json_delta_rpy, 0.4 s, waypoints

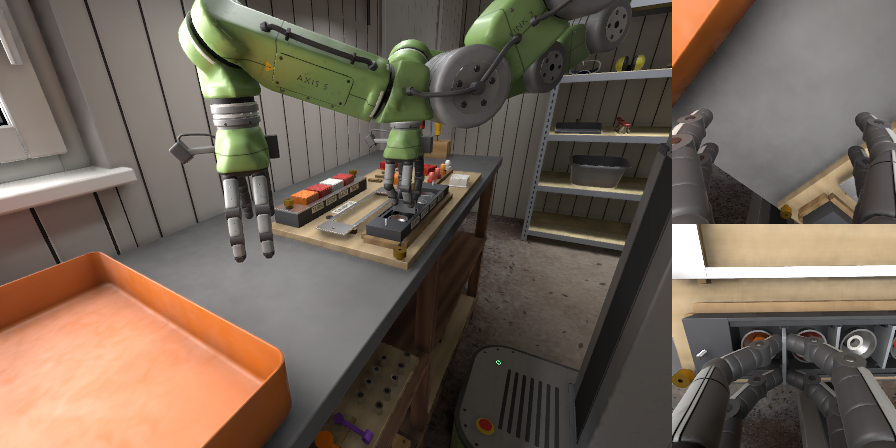R 375 207 927, 0 -1 -100, 0 -100 1, 0, tips 18 -7 146, 18 8 146, -18 7 145, -18 -7 145. L 488 519 967, 0 0 -100, 69 -72 0, 126, tips 18 74 147, 18 -74 147, -18 -74 147, -18 74 147. Base. Camera 144 801 1152, 52 -75 -40, -83 -55 -6

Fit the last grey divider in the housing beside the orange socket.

{"right": {"position": {"x": 0.2, "y": -0.4, "z": -4.5}, "thumb": {"thumb_x": 0.0, "thumb_y": 11.1, "thumb_z": -5.6}, "index": {"index_x": 0.0, "index_y": -16.7, "index_z": -8.5}, "middle": {"middle_x": 0.0, "middle_y": -14.0, "middle_z": -6.0}, "ring": {"ring_x": 0.0, "ring_y": 14.0, "ring_z": -6.0}}, "left": {"position": {"x": 0.0, "y": -0.2, "z": 0.0}}}
